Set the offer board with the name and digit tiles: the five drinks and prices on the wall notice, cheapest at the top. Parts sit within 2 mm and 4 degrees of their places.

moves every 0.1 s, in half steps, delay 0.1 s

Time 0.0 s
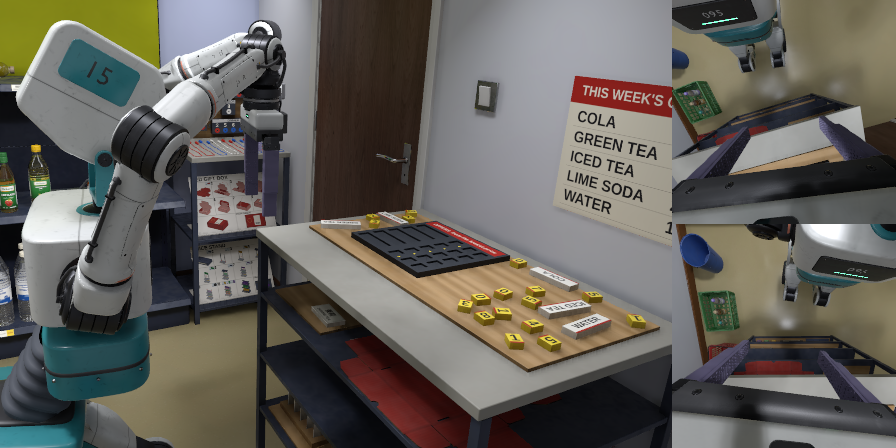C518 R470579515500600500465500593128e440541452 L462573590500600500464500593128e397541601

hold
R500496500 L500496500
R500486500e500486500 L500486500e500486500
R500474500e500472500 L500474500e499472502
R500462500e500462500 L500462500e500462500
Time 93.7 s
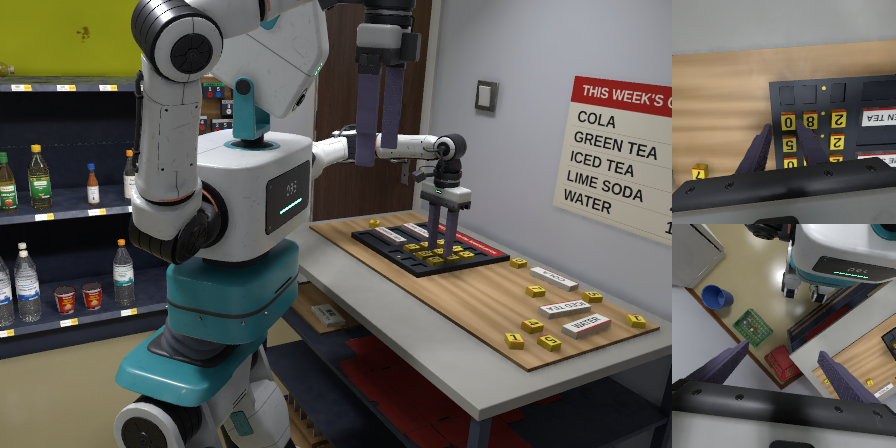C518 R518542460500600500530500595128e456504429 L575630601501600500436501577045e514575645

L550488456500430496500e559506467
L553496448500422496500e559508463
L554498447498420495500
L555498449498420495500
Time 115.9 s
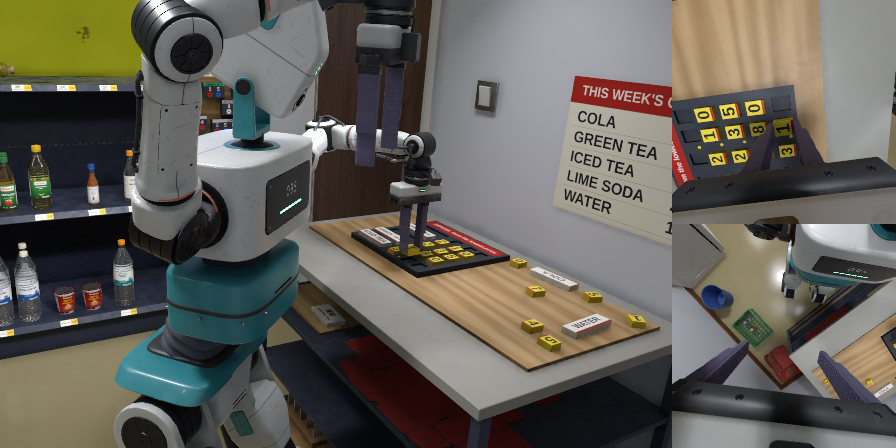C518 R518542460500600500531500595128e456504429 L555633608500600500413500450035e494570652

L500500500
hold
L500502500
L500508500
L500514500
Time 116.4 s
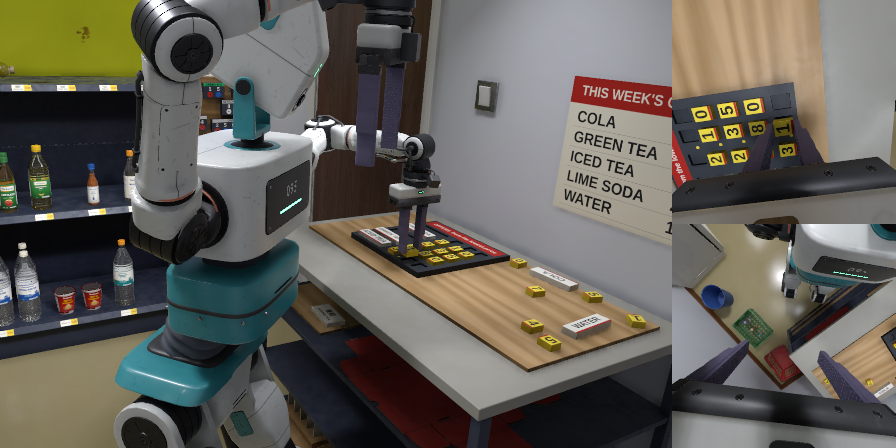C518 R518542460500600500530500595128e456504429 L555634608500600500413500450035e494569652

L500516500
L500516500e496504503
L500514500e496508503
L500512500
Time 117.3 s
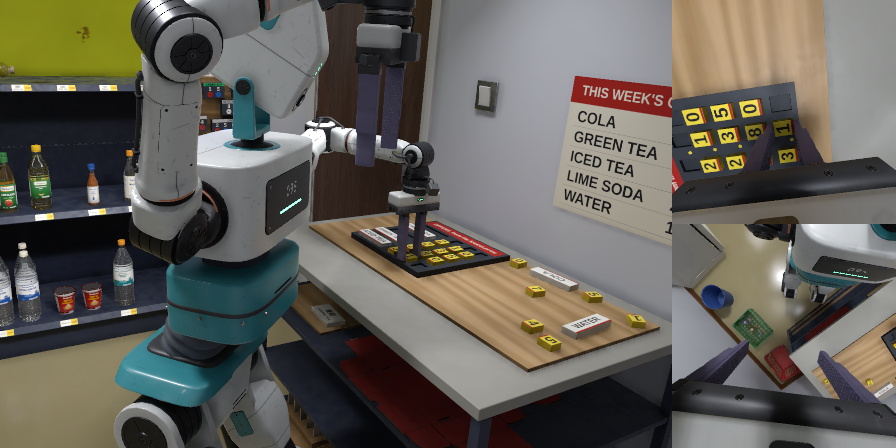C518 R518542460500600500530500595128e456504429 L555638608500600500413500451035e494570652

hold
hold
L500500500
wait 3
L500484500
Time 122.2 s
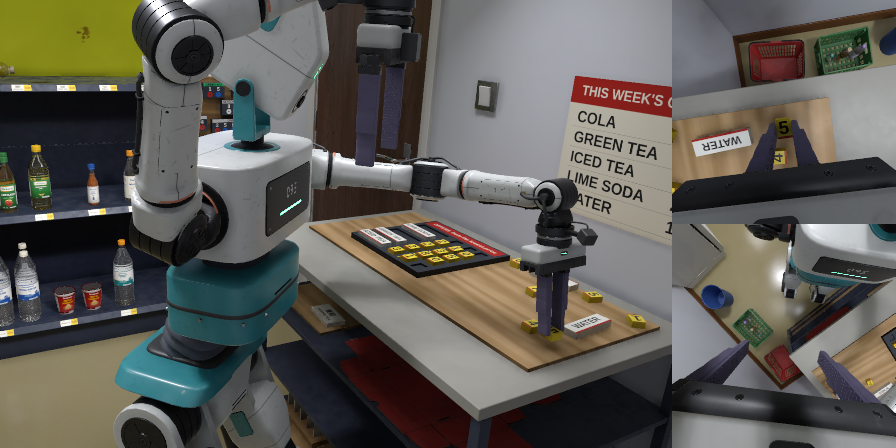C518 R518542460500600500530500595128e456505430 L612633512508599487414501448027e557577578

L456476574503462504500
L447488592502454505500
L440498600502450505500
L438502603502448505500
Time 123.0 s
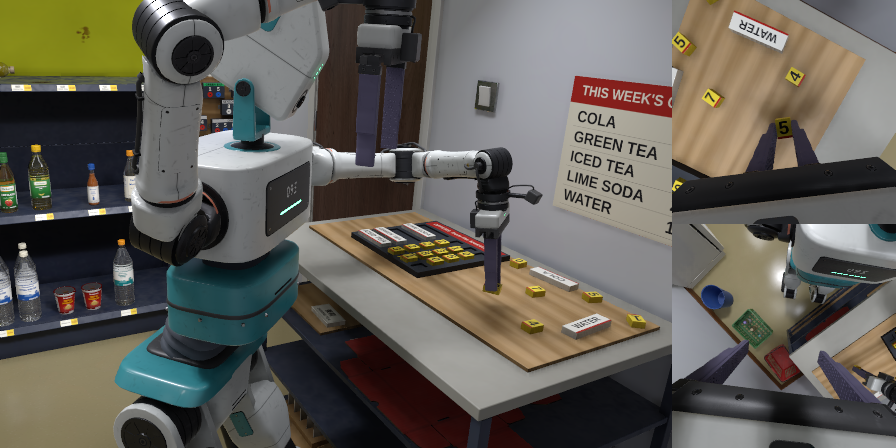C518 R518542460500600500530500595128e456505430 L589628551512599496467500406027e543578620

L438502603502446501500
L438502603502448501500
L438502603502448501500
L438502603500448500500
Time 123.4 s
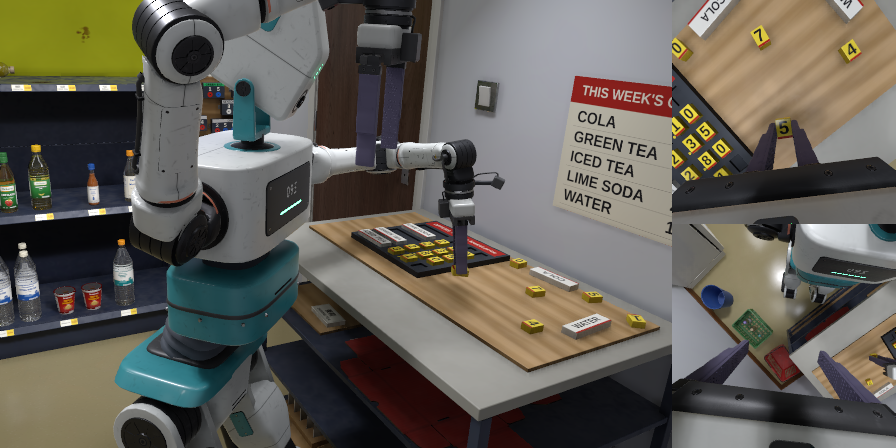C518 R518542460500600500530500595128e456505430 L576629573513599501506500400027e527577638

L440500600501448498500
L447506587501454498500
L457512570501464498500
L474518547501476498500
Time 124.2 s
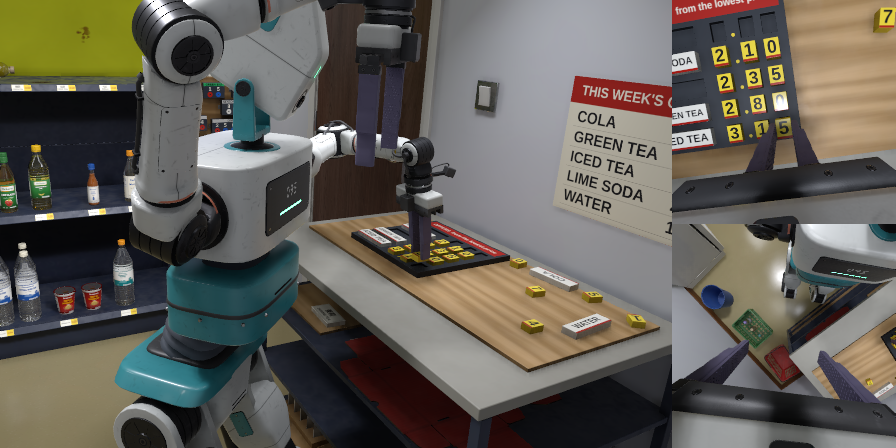C518 R518542460500600500531500595128e456505430 L561633599513599508549500413027e503572650

hold
L498508499
L498516499
L498518499
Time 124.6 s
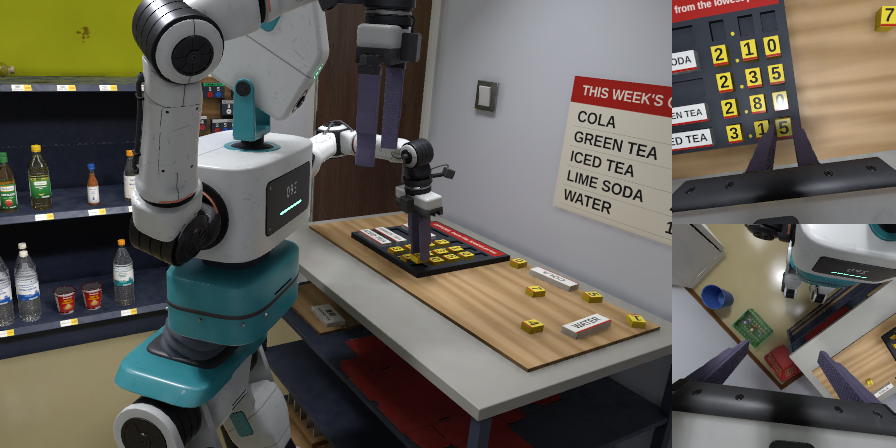C518 R518542460500600500530500595128e456505430 L560635599513599508549501413027e502572650

L500516500498500499500
L500516500
L500514500
hold
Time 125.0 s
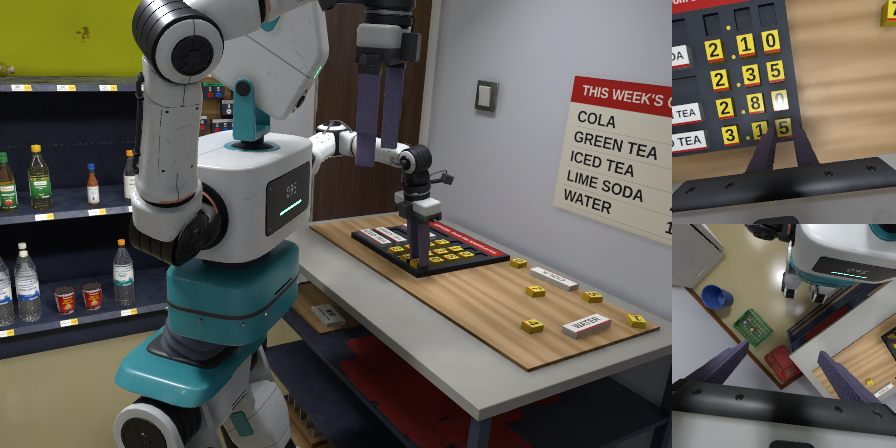C518 R518542460500600500530500595128e456504430 L560638599514599507549500413027e502572650

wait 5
L501500498
hold
hold
L500500500500500500510
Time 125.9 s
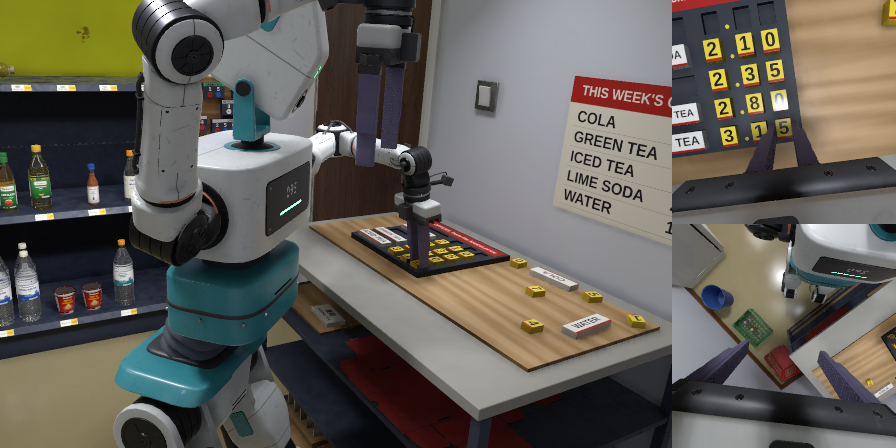C518 R518542460500600500530500595128e456505430 L560638599514599507549500413027e502572650

L500500500500500500505
hold
hold
hold
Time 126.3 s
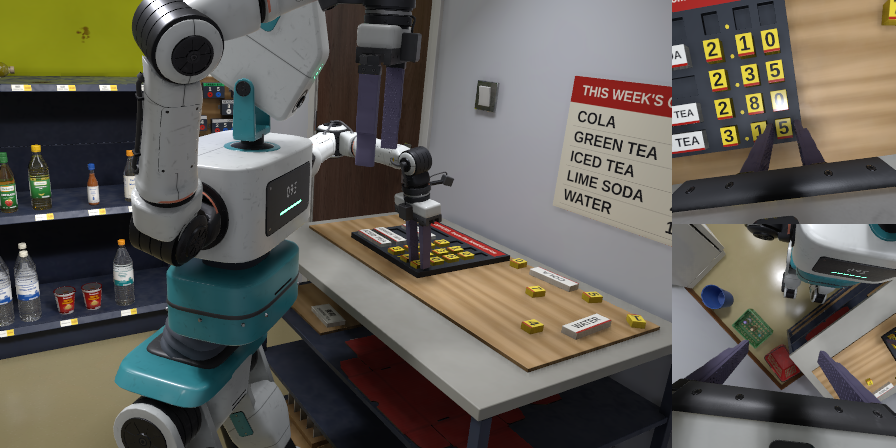C518 R518542460500600500530500595128e456505430 L560638599514599507549500413037e502572650

hold
hold
hold
L500484500
L500468500
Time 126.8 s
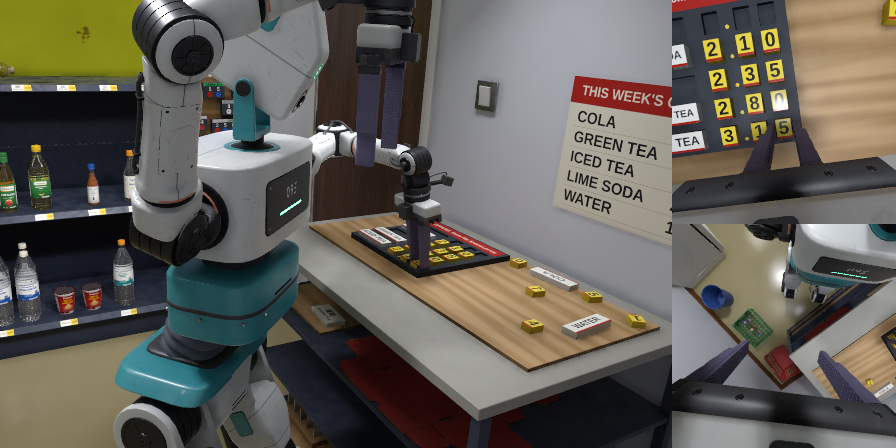C518 R518542460500600500530500595128e456505430 L560638599513599507549500413032e502572650

L500456500
L500450500
L500452500
L500460500
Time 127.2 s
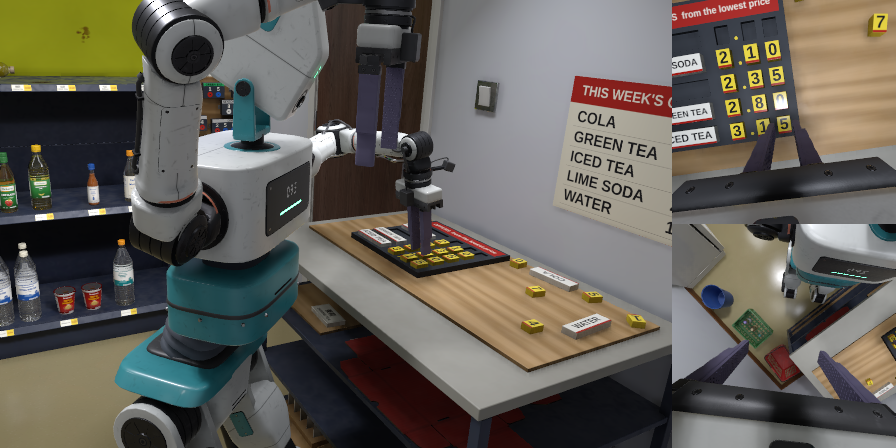C518 R518542460500600500530500595128e456505430 L560627598514599507549500413032e503572650

L500474500
L500486500
hold
hold
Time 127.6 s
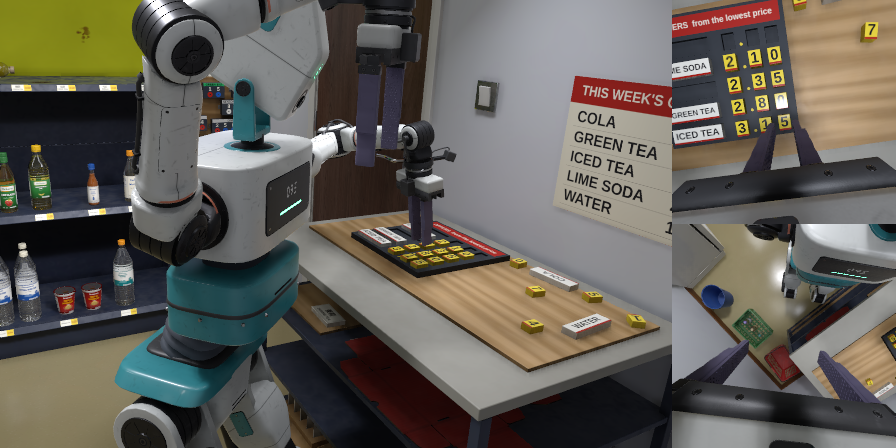C518 R518542460500600500530500595128e456505430 L560623599514599507549500413032e503572650

hold
B500500497
B500500489
B500500478
L501498498 B500500466
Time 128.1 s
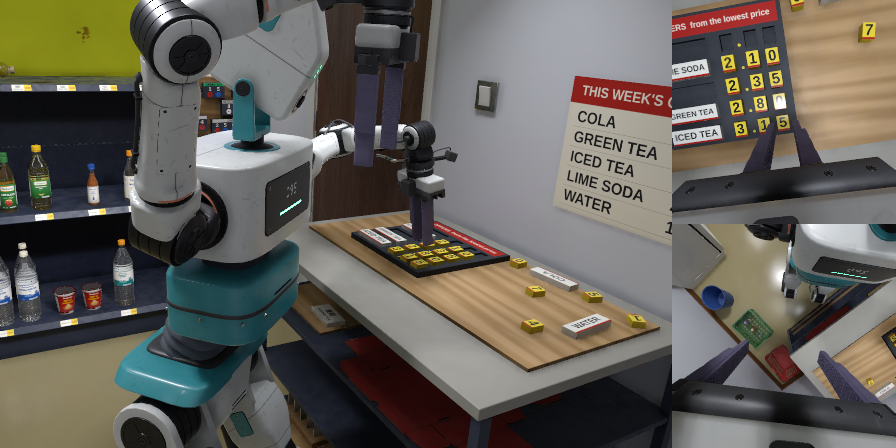C518 R517542458500600500533500595128e453504430 L562623596514599507547500412032e508572648

B500500455
R499500497 L501500498 B500500445
L501500498 B500500438
R498500499 L501500498 B500500431
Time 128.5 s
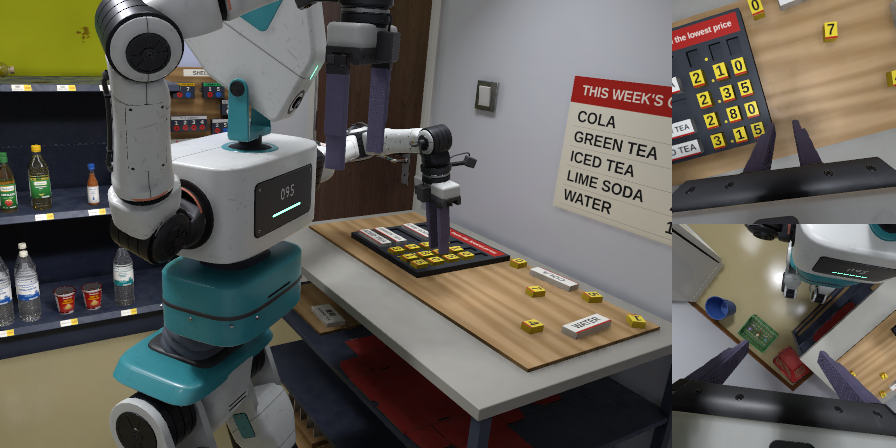C518 R509542451500600500544500590128e443505430 L570623582514599505536500407032e522572641

B500500426
B500500424
B500500423
L500500500 B500500424
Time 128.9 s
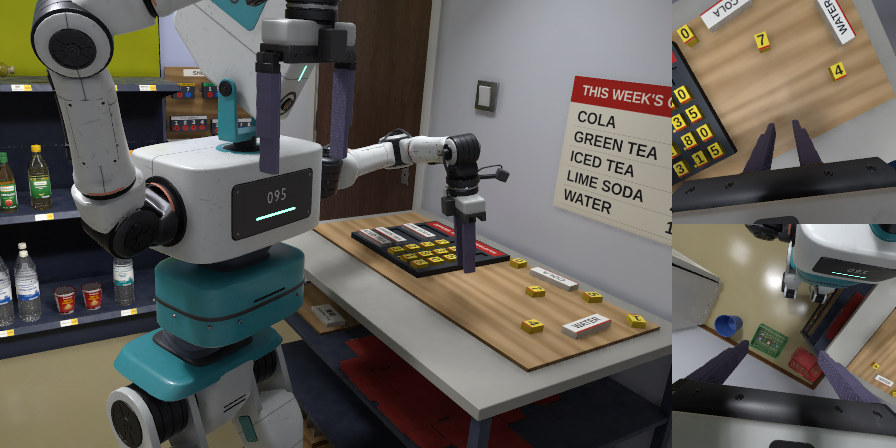C518 R491542439500600500562500578128e422505433 L580623554515599502515500401032e546572622

B500500426
B500500431
B500500438
B500500446
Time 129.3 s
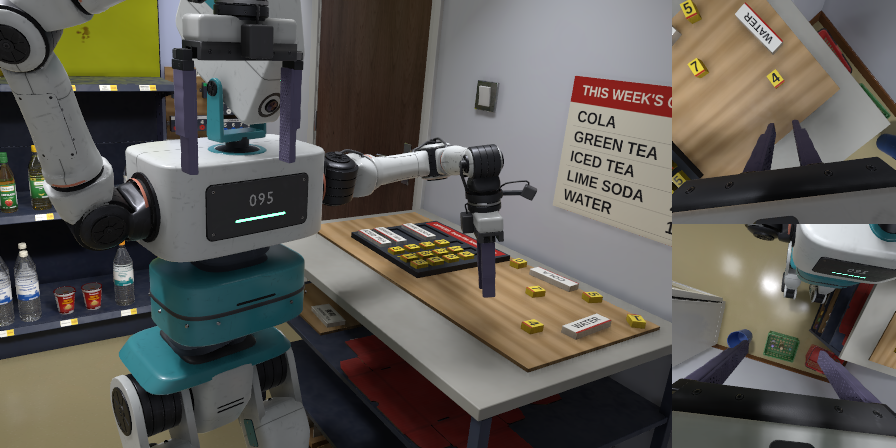C518 R469542431500600500580500560128e400505443 L584623520515599499490500400032e569572592

B500500455
L499500502 B500500466
B500500478
R502500501 L501500503 B500500489
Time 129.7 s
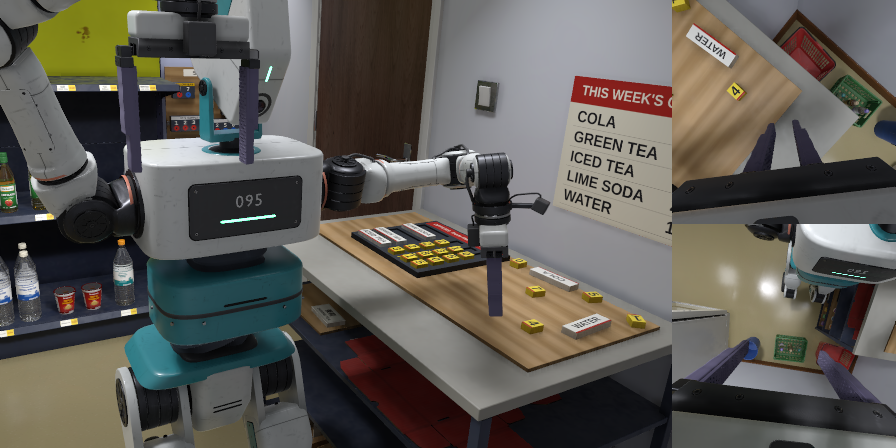C518 R458542430500600500587500550128e391505449 L582623504515599497478500403032e576572579

B500500503
B501500519
R502500501 B503500534
R504500500 L501500503 B505500548
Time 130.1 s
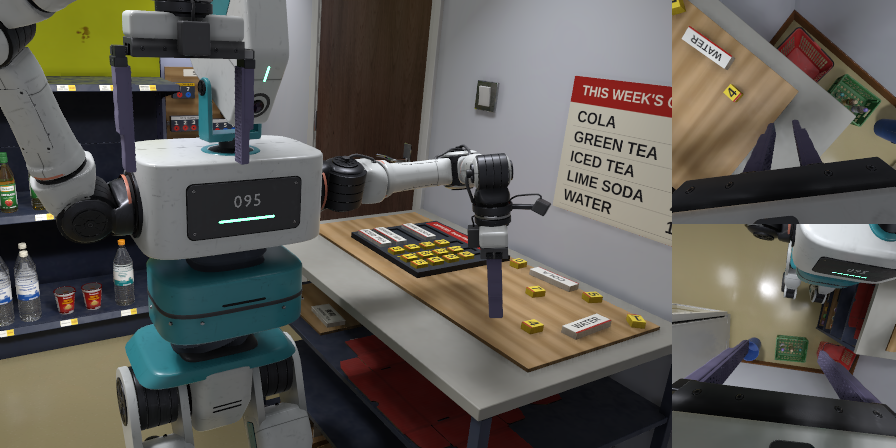C518 R459542430500600500586500551128e393505448 L583623505515599497479500402032e575572581

B506500559
L501500503 B507500567
B507500570
B506501569
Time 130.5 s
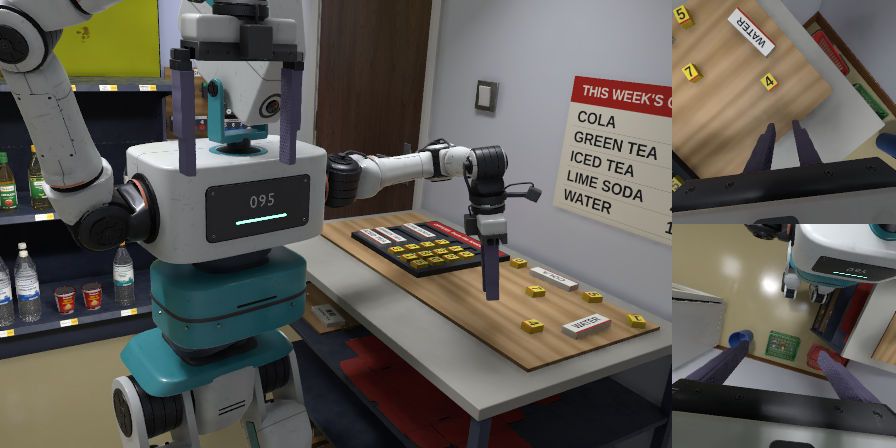C518 R479542431500600500574500567128e413504435 L585623530515599500499500400032e560572606

B506501563
B505500555
B504500543
L499500497 B503500528
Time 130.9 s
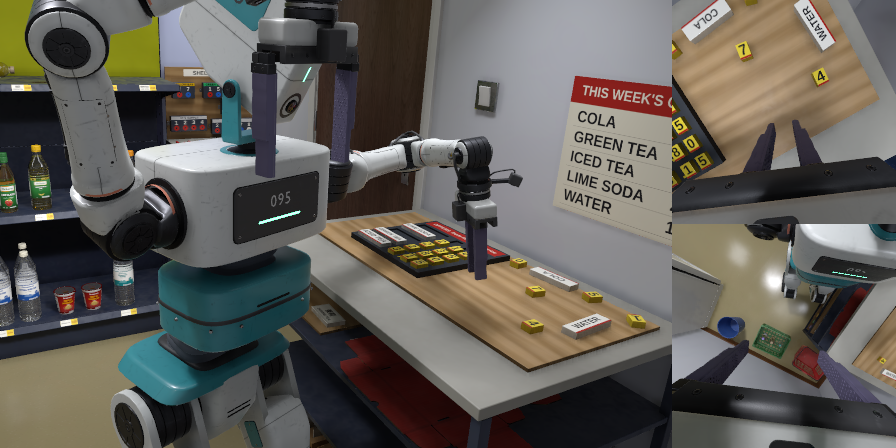C518 R495542436500600500562500578128e427504429 L583623551515599502515500401032e548572619

B501500512
R498500499 L502500496
hold
hold
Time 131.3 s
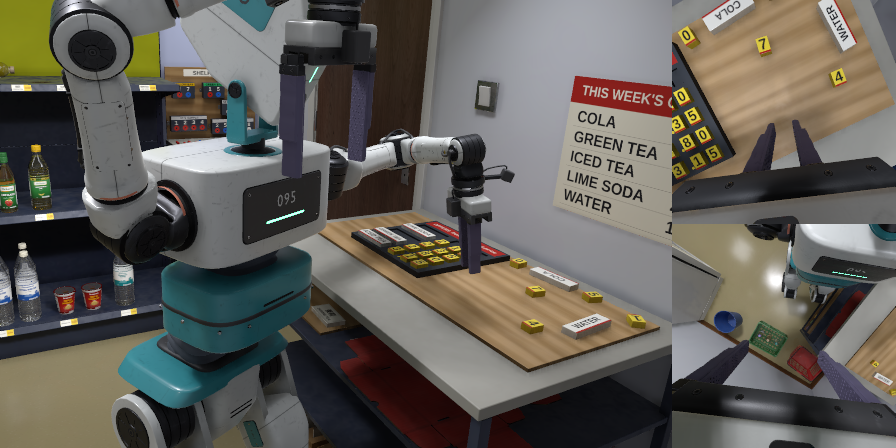C518 R500542437500600500558500581128e431505428 L582623557515599503520500402032e544572623

hold
L517502493500498500513
L535504484500494500500
L557506475500488500500
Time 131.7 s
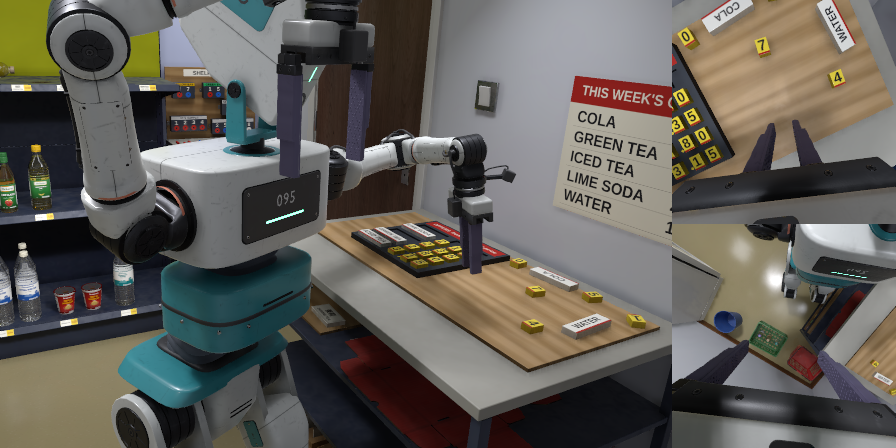C518 R499542438500600500558500581128e431505428 L585623555515599503521500402032e547573620

L577508467500484500500
L592510460500482500500
L602510453500480500500
L605510452500480500500
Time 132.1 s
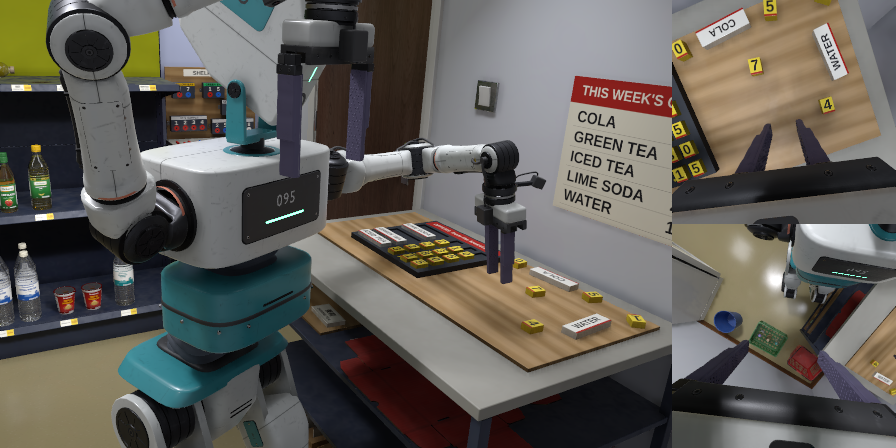C518 R500542437500600500558500581128e431505428 L599625549514599504531500405045e556576611

L608510452501480498500
L609510452499480497500e548504410
L606510455499480497500e540498408
L592516461500482496500e533496413
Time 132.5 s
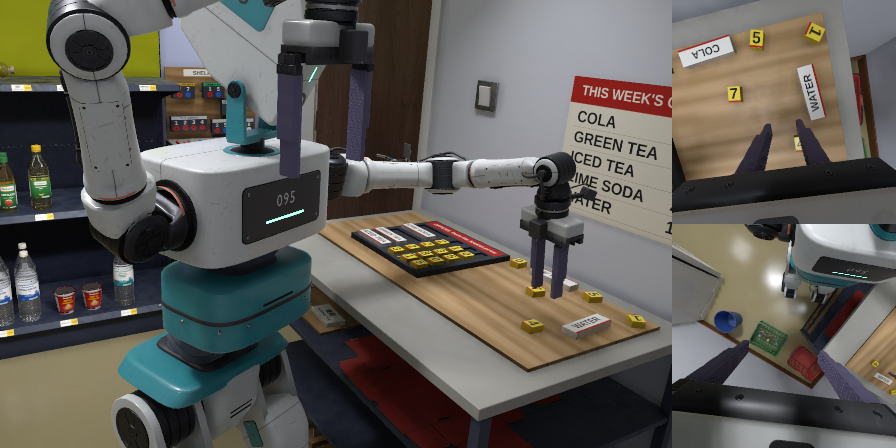C518 R500542437500600500558500581128e431505428 L622627539512599507545501411045e569579591

L575524467500486496500
L554528478500490496500
L531530487
L514522494499498497500
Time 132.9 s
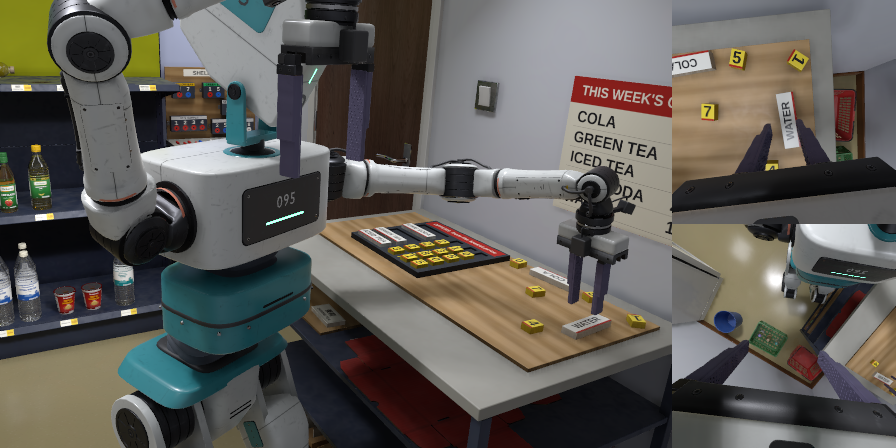C518 R500542437500600500558500581128e432505428 L639633531512599508555500417045e575579573

L504508500
hold
hold
L501512498
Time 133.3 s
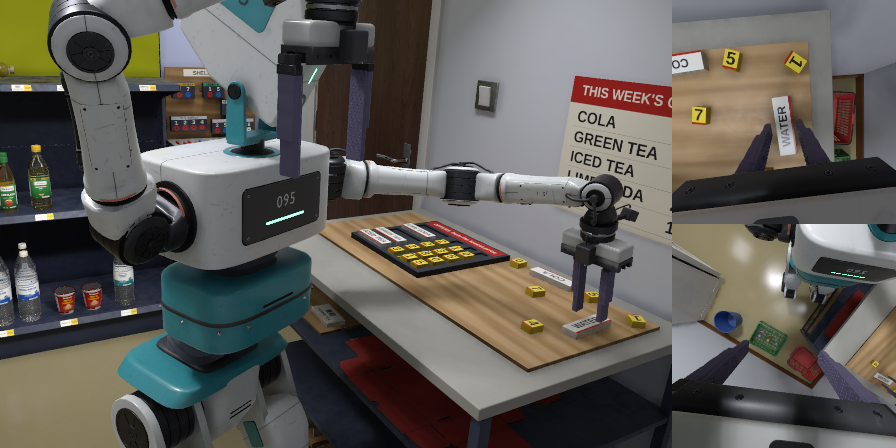C518 R500542437500600500558500581128e432505428 L640635531512599508556500417045e575580573

L501524498
L500526500
L500522500500500500460
L500514500500500500460
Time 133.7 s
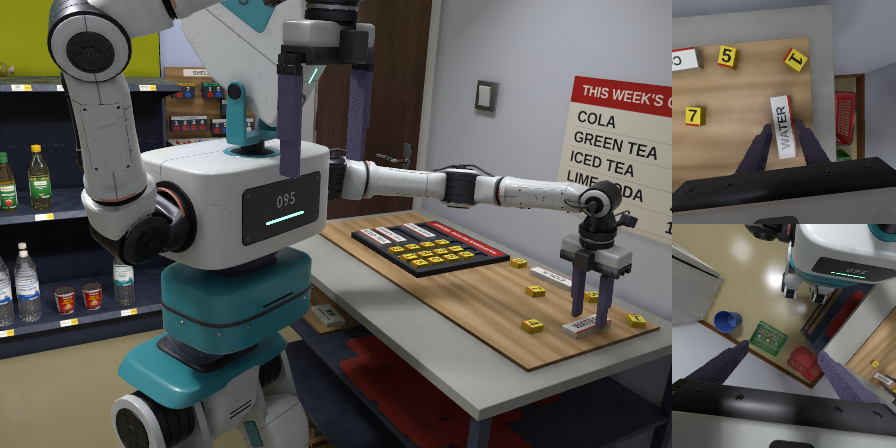C518 R500542437500600500558500581128e432505428 L640639531512599508556500417045e575581573

L500506500500500500460
hold
L500502500500500500490
L500502500500500500490
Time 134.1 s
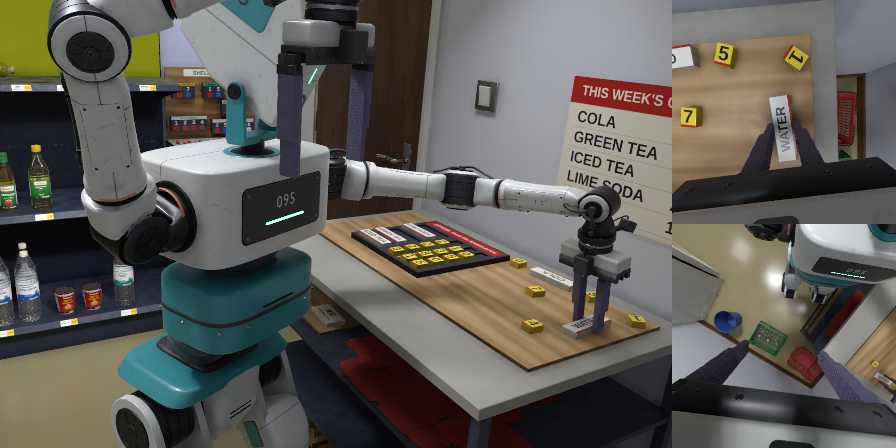C518 R500542437500600500558500581128e432505428 L640640531512599508556500417035e574582573

L500502500500500500490
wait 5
L500482500
L499462502500502500500
L492452516500506500500
L484456537502512501500
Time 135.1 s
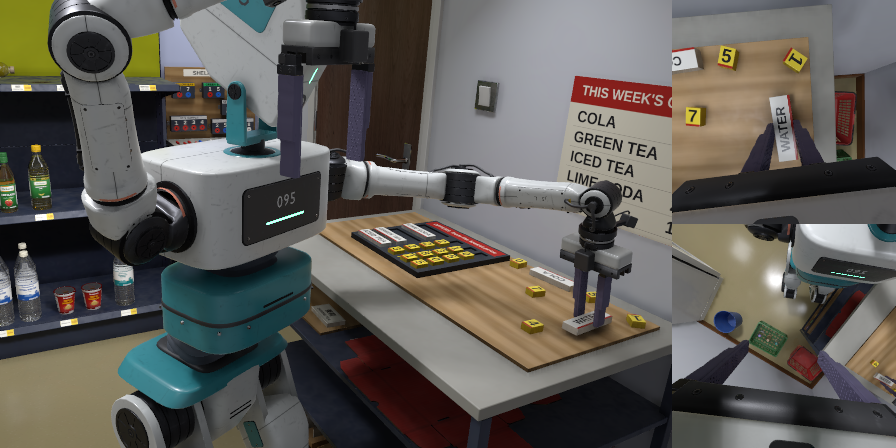C518 R500542437500600500558500581128e432505428 L640635531513599508555500416035e574580575

L473464562501520503500
L464474585500528504500
L455486603498534504500
L450494611500538504500
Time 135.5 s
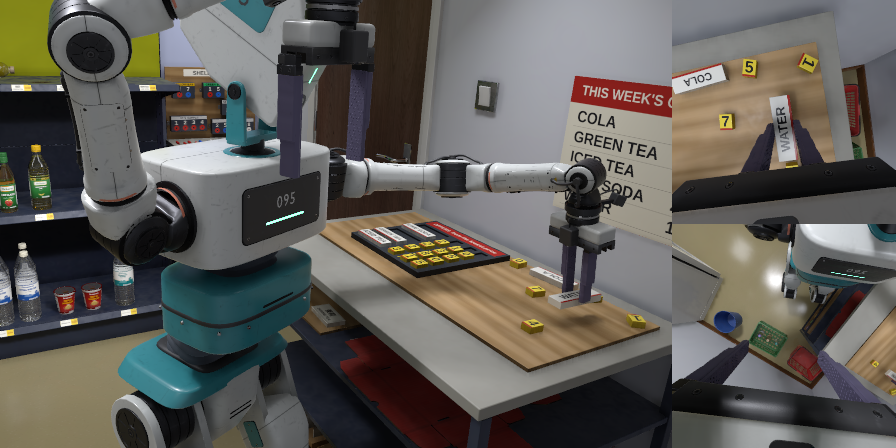C518 R500542437500600500558500581128e432505428 L635629543513599507543501410035e571578587

L448498615500540504500
L448500615500540504500
L450500616500540504500
L451498614500538504500
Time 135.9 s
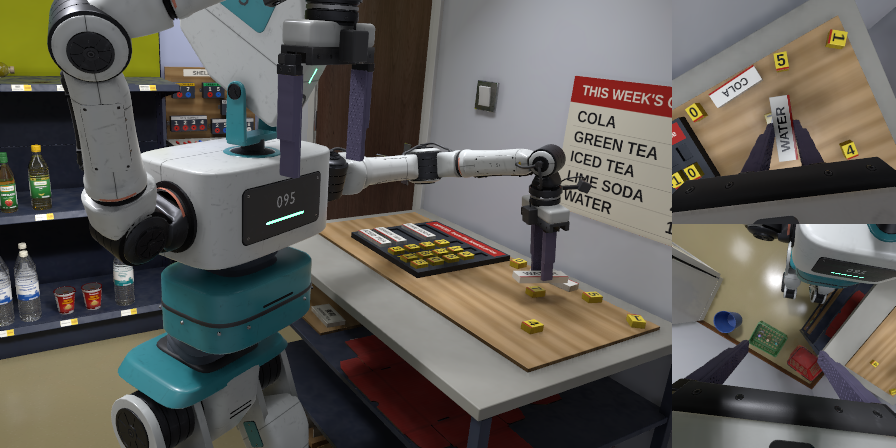C518 R500542437500600500558500581128e432505428 L622628571512599502510501401035e552575615

L448498615499538502500
L448500615499540502500
L448500615499540502500
L450500616499540502500
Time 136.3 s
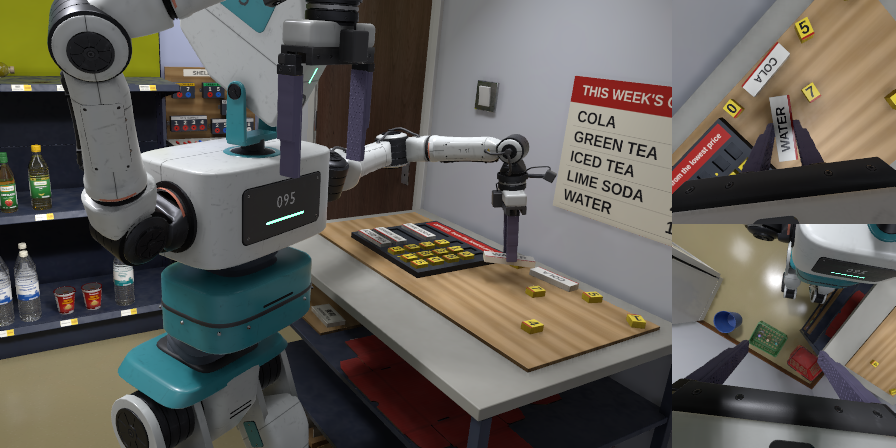C518 R500542437500600500558500581128e432505428 L611628596510599498481500402035e533569629

L450500616500540500500e424482531
L450500616500540500500e429492525
L448500615500540500500e439496518
L448500615500540500500e446496513
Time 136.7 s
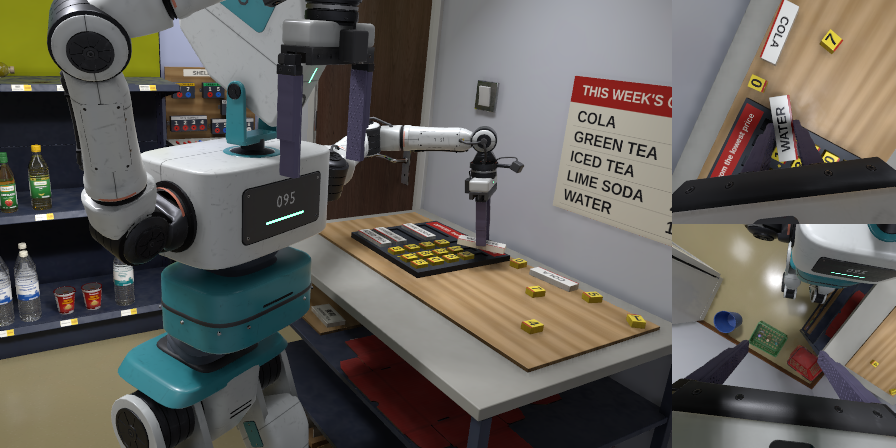C518 R500542437500600500558500581128e432505428 L601628618510599494456499410035e521567634

L448500615501540498500e459502510
L450500616501540498500
L450502616501540498500
L450504611501540498500
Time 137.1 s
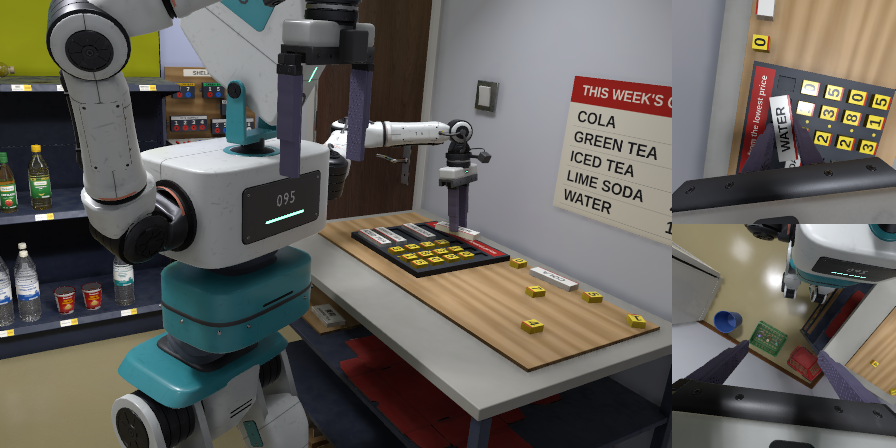C518 R500542437500600500558500581128e431505428 L589628647509599490429499429035e510567636

L457508597499536497500
L465512578501528498500
L477518554501520498500
L489522530502512501500
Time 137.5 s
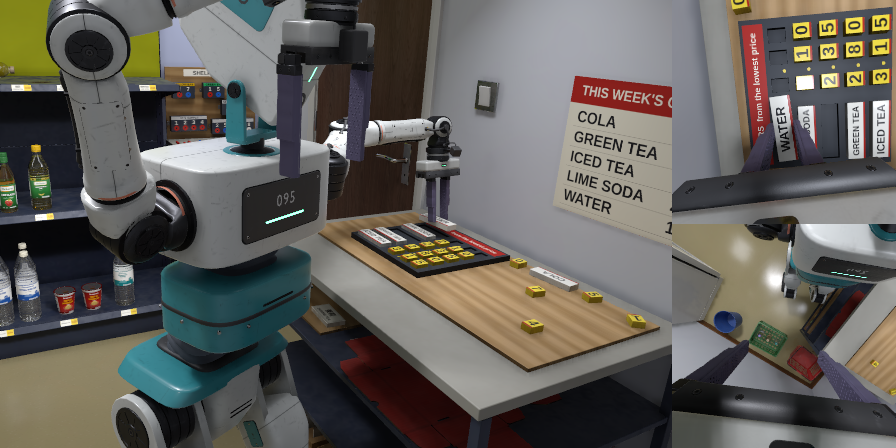C518 R500542437500600500558500581128e431505428 L581630665508599487416500446035e510567636

L495514513
L498504504
L497500501501500498500
L500500500
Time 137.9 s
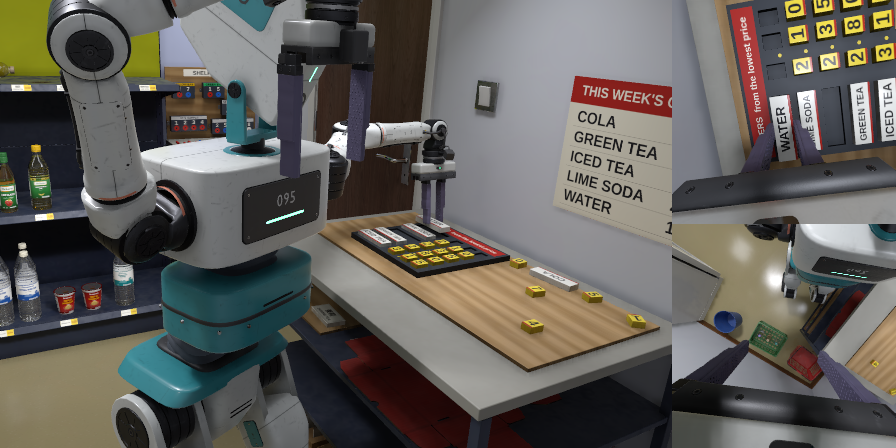C518 R500542437500600500558500581128e431505428 L579633669507599487413500451035e512568636

Le502506501
hold
hold
L499506497
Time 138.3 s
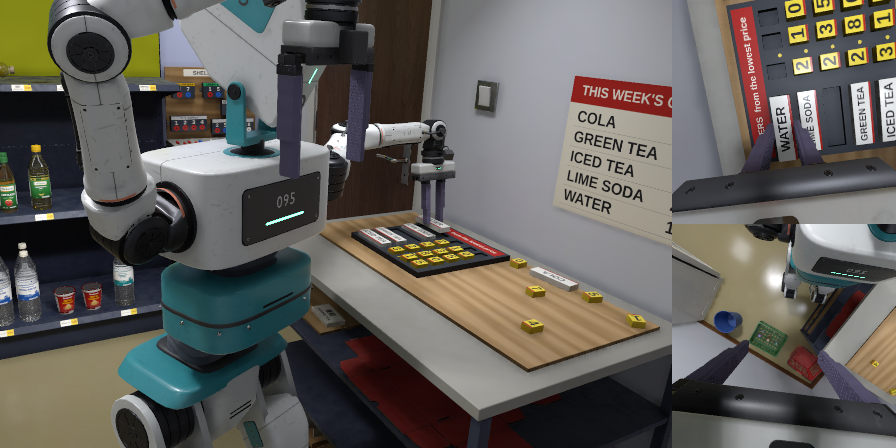C518 R500542437500600500558500581128e432505428 L579633669508599487413500451035e511569636

L501516494499500502500
L500518496
L501516498
L500514500
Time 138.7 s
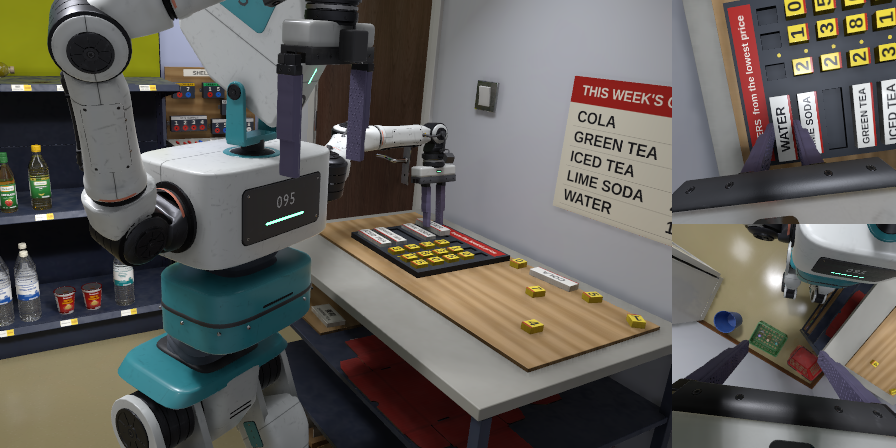C518 R500542437500600500558500581128e432505428 L579636668507599487413499451035e512570636

L500512500
hold
L500502500500500500500
hold
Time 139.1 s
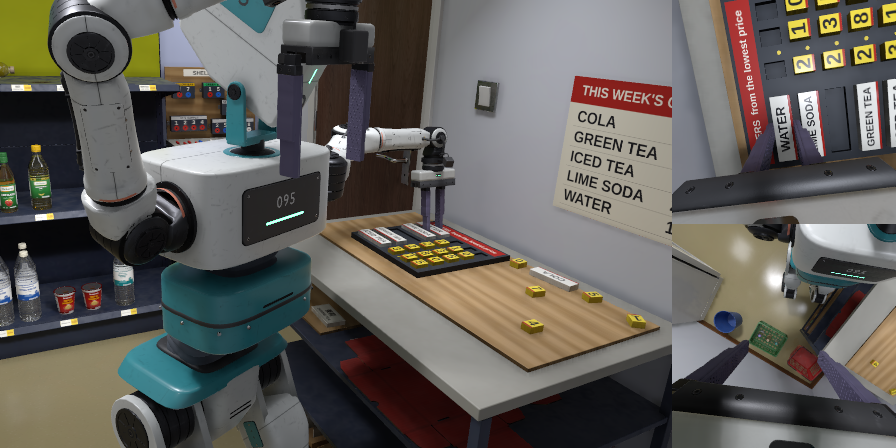C518 R500542437500600500558500581128e432505428 L579638668507599487413500451035e511571636

hold
L500500500500500500510
L500500500500500500505
hold
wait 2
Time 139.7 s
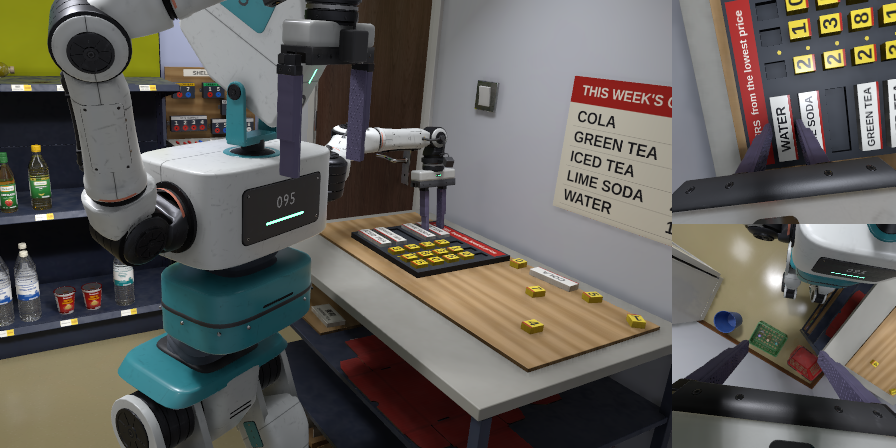C518 R500542437500600500558500581128e432505428 L579638668507599487413500451045e511571636

hold
hold
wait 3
L500484500
L502470496500500500505
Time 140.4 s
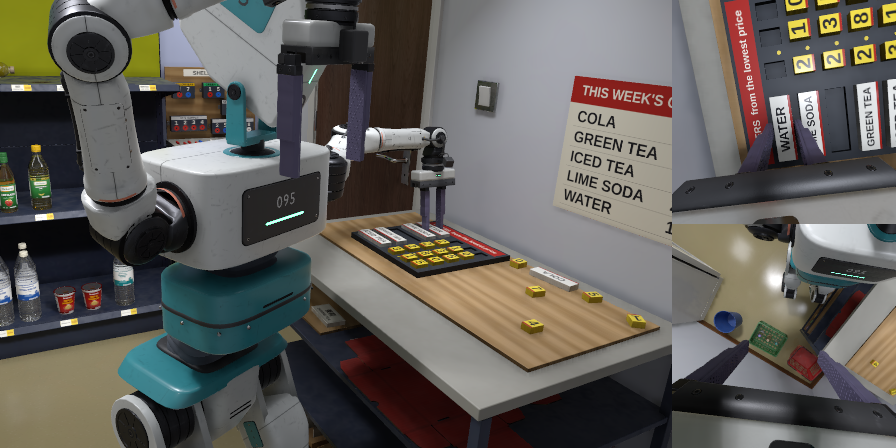C518 R500542437500600500558500581128e432505428 L579638668507599487413500451040e511570636

L510464485500496500500
L523468469501492498500
L538474447499490497500e500498500
L550480429500486496500e502502501
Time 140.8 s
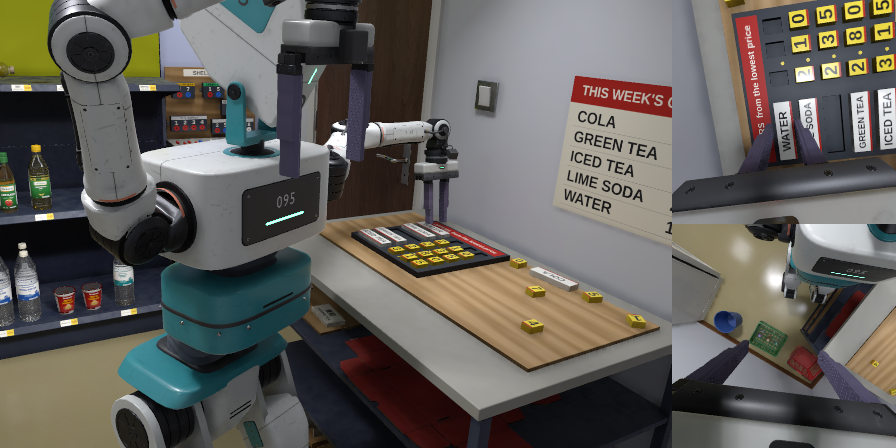C518 R500542437500600500558500581128e432505428 L583630663508599488415501447045e511568636

L562488413498482495500e512502499
L567496404498480495500e521504497
L570498401498480495500
L570498401498480495500
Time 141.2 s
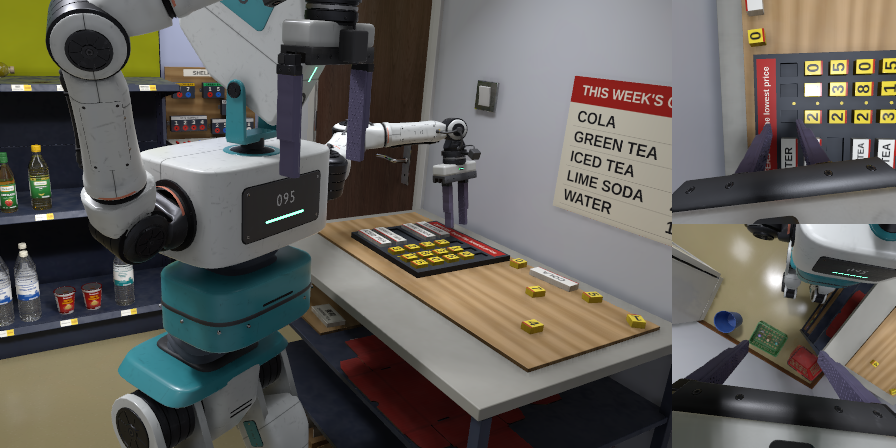C518 R500542437500600500558500581128e431504428 L596628644513598489423503437045e515568635

L570500401496480494500
L570500401496478494500
L570498401496478494500e551510483
L570498401496480494500e556514479
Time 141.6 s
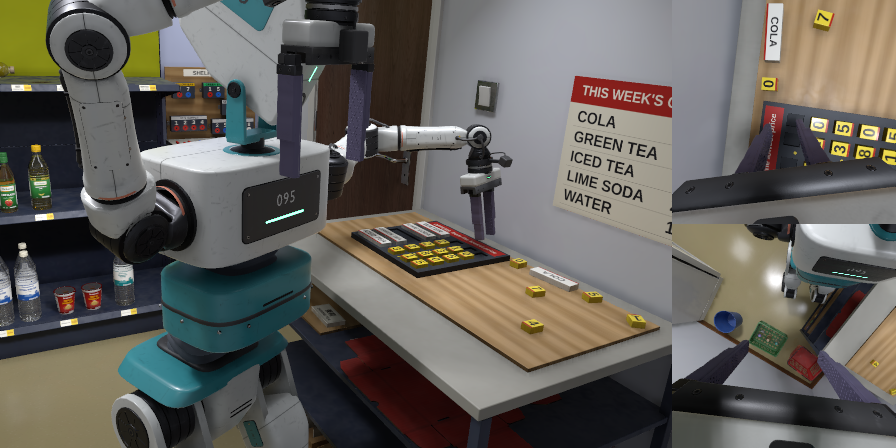C518 R500542437500600500558500581128e431505428 L611628623519598490434505425045e525569632

L570498401496480494500
L570500401496480494500
L570500401496480494500
L570500401495480493500
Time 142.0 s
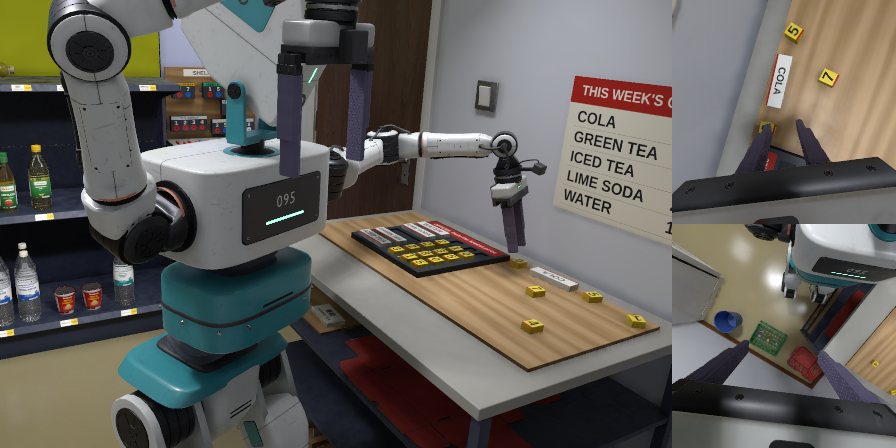C518 R500542437500600500558500581128e432505428 L625628604524597491445506417045e536571627

L570500401495480493500
L570498403495480493500
L570500403495480493500e568512436
L571500404495480493500e568506429
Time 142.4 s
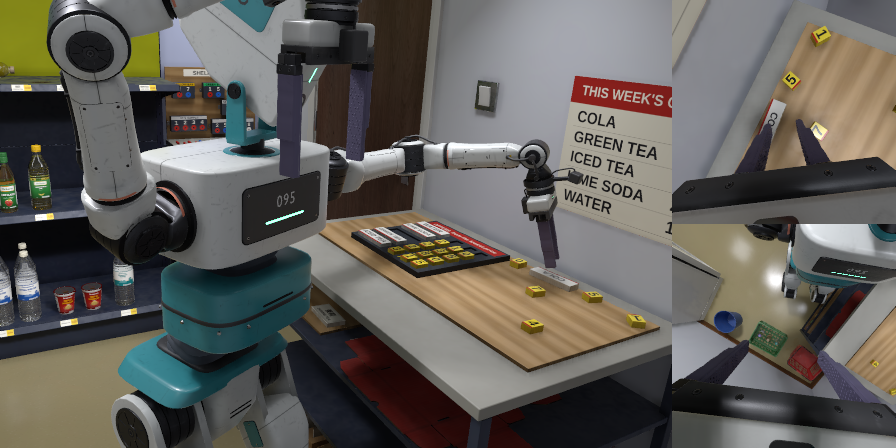C518 R500542437500600500558500581128e432505428 L640628582529595492458505409045e552575616

L572500402496480491500
L570498401496480491500
L570500403495480493500
L569502405495482493500
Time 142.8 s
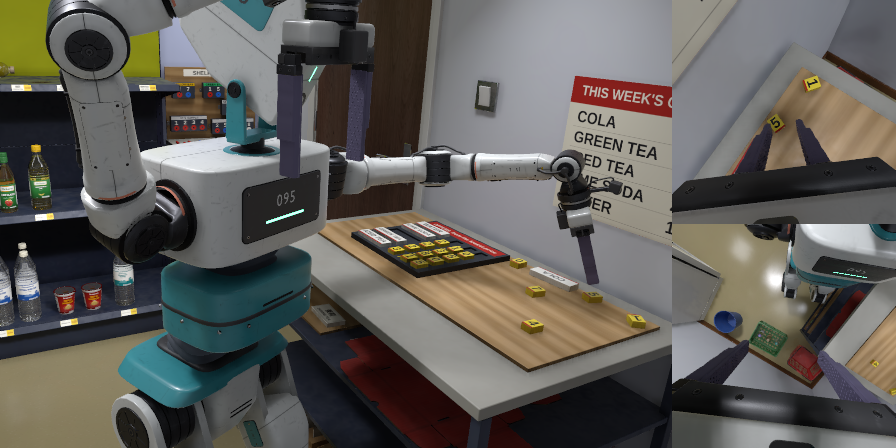C518 R500542437500600500558500581128e431504428 L657628558535593493474503403045e569577593

L561508416495484493500
L549516435496488494500
L532526458498492495500
L521532477499494497500
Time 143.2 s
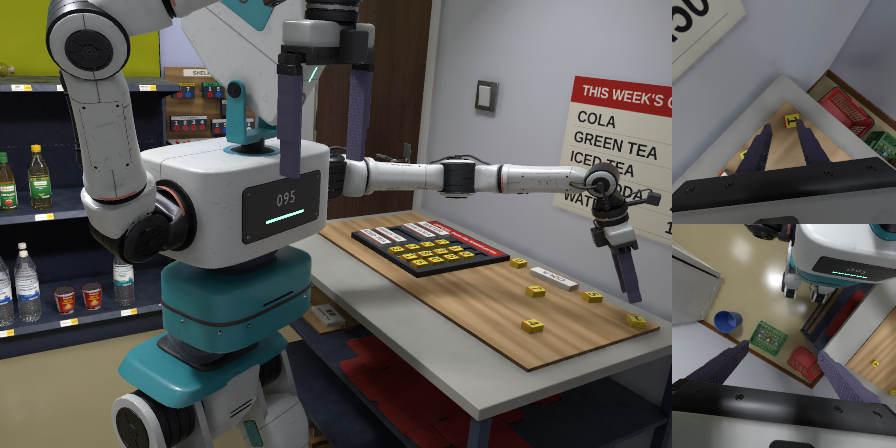C518 R500542437500600500558500581128e431504428 L669630541539592494485500401045e575578574

L510522489
hold
hold
hold
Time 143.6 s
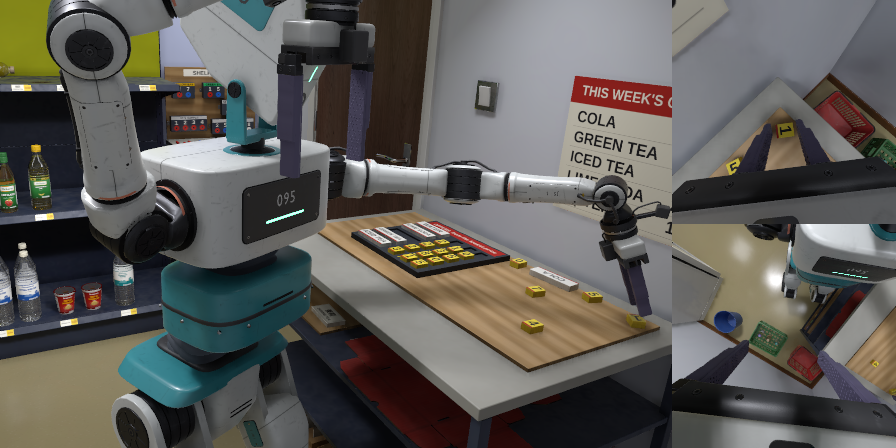C518 R500542437500600500558500581128e431504428 L671634539540591495487500401045e575578572

L500512500
L500524500
L500528500
L500524500498500499460
